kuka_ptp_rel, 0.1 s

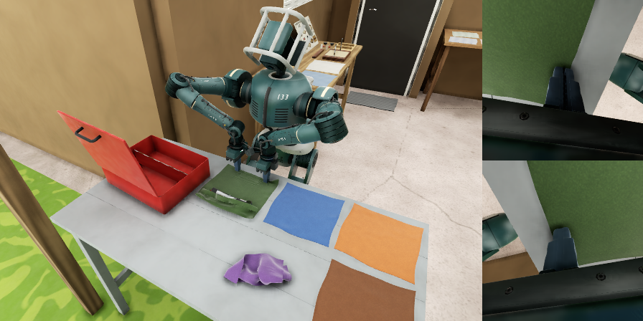R joints 110 19 -123 131 88 -58 16, 279 -68 21, 0 0 -100, 100 2 0, 0. L joints 110 21 -125 134 85 -57 19, 271 79 13, 0 -1 -100, -100 -2 0, 2. Torso joints 358. Base. Camera 1110 515 833, -66 -45 -60, -55 84 -2

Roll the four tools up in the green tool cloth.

R: PTP_REL {A1 0.01, A2 0.14, A3 0.00, A4 -0.14, A5 0.09, A6 -0.01, A7 -0.32}
R: GRIP(11.0)
L: GRIP(2.6)
